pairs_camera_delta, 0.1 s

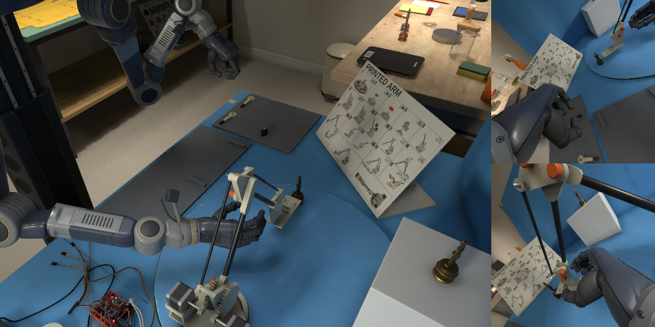R 9 111 916, 59 -35 72, 80 36 -48, 44, tips 15 18 124, 21 77 125, 4 78 125, -13 79 121, -27 82 110. L -64 -259 1179, 1 76 65, -90 -27 34, 7, tips 17 -31 106, 18 -63 108, 7 -44 74, -10 -41 66, -22 -39 60. Base. Camera 816, -1 -76 -65

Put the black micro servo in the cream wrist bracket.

R: position x=+25 y=+13 z=+0 rotation rx=+0.5 ry=-3.0 rz=-2.1 grip=+4 thumb thumb_x=+0 thumb_y=-3 thumb_z=+0 index index_x=+0 index_y=+1 index_z=+0 middle middle_x=+0 middle_y=+1 middle_z=+0 ring ring_x=+0 ring_y=+0 ring_z=+0 little little_x=+0 little_y=+1 little_z=+0 | L: position x=+0 y=+0 z=+0 rotation rx=-0.1 ry=+0.0 rz=+0.1 grip=+1 index index_x=+0 index_y=-1 index_z=+0 middle middle_x=+0 middle_y=+0 middle_z=+0 ring ring_x=+0 ring_y=+0 ring_z=+0 little little_x=+0 little_y=+0 little_z=-1 | base forward=+0 left=+0 turn_left=+0.0
